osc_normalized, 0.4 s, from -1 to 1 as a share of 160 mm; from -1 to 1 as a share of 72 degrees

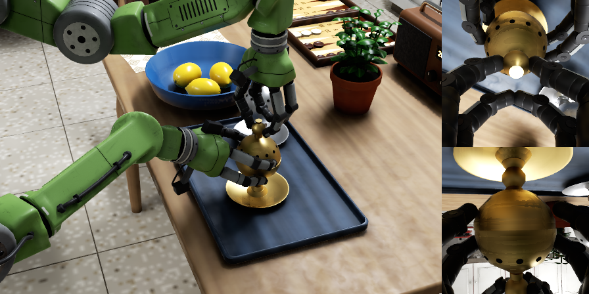R 495 59 91, 82 29 -50, -33 94 0, 70, tips 19 -43 146, 18 43 147, -18 44 147, -18 -44 147. L 522 74 157, 0 0 -100, -58 81 0, 20, tips 18 18 146, 18 -18 146, -18 -6 142, -18 5 141. Camera 267 -811 754, 16 80 -58, 98 -20 -1

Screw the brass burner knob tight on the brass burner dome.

[0.000, 0.000, 0.000, 0.000, 0.000, 0.000, -0.11, 0.000, 0.000, 0.000, 0.000, 0.000, 0.000, 0.000, 0.000, 0.000, 0.000, 0.000, 0.000, 0.009, -0.093, -0.006, -0.003, 0.002, -0.674, 0.93, 0.000, 0.035, 0.021, 0.000, -0.045, 0.031, 0.000, -0.049, 0.022, 0.000, 0.042, 0.030]
